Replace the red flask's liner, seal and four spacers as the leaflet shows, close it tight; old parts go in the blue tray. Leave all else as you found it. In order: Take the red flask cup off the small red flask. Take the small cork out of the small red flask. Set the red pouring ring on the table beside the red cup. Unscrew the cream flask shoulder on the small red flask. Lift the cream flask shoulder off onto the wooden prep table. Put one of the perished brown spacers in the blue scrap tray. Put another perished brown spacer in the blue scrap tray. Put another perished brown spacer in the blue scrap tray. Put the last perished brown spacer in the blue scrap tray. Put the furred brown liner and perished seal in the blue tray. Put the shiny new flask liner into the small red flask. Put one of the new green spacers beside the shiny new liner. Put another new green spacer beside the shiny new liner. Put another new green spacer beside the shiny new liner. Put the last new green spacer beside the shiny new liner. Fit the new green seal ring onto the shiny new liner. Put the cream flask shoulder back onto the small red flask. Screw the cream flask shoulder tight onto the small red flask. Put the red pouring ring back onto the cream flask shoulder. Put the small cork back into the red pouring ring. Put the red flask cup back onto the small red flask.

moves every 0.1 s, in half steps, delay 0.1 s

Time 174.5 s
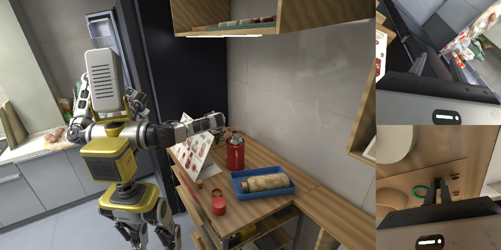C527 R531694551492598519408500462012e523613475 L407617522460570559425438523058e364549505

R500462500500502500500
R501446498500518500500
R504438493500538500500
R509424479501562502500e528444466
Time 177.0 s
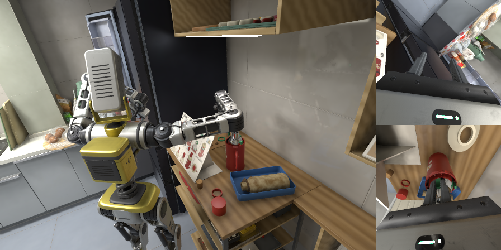C527 R544645497513598484577500564012e539594434 L407617522460570559425438523058e364549505

R502524499500502500500
R500530500
R500532500
R500528500
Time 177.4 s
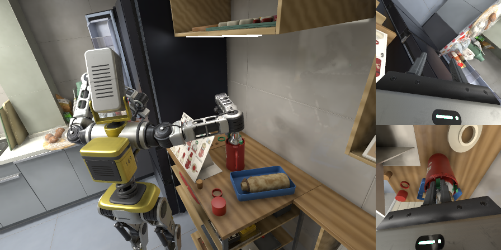C527 R544651497513598484577500563012e539595434 L407617522460570559425438523058e364549505

R500522500
hold
R500502500
hold
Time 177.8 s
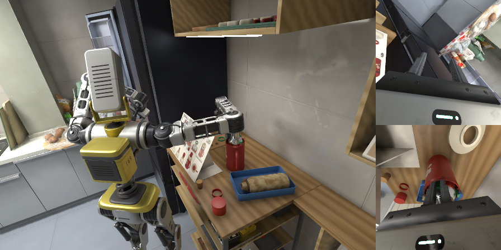C527 R544653497513598484577500563012e539596434 L407617522460570559425438523058e364549505

hold
R500500500500500500513
hold
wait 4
R500484500
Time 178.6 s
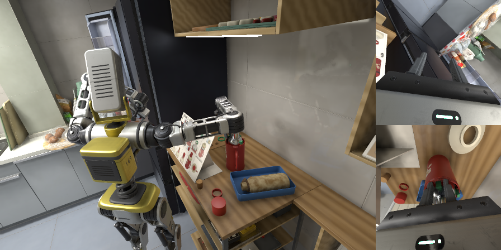C527 R544653497513598484577500563025e539596434 L407617522460570559425438523058e364549505

R498466501500498500500
R493452506502490501500
R485444512507480502500
R465442526511464503500
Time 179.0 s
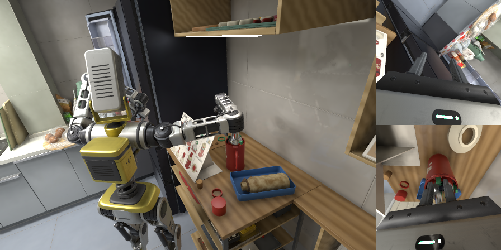C527 R543645498513598487574499567025e539594434 L407617522460570559425438523058e364549505

R448440539516450504500
R435440544519442501500e496478509
R431442545520438499500
R428442542520434497500
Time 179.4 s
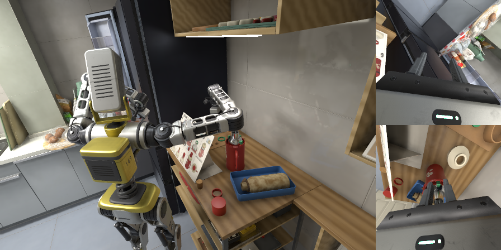C527 R531632507514599505543490590025e538590435 L407617522460570559425438523058e364549504

R430442539521434492500
R433442536520440490500
R440444532518450491500
R455456524513466493500
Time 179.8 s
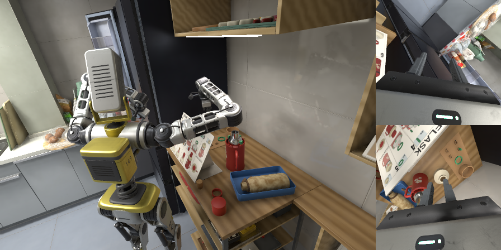C527 R516619515513596526496474597025e537586438 L407617522460570559425438523058e364549504

R471472516507482494500
R486486510
hold
hold
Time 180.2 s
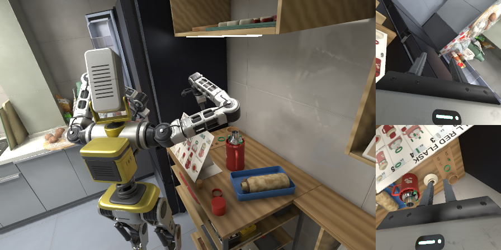C527 R510614518513594532483470594025e536584441 L407617522460570559425438523058e364549504

hold
B500500499
B500500494
B500500487
B500500479
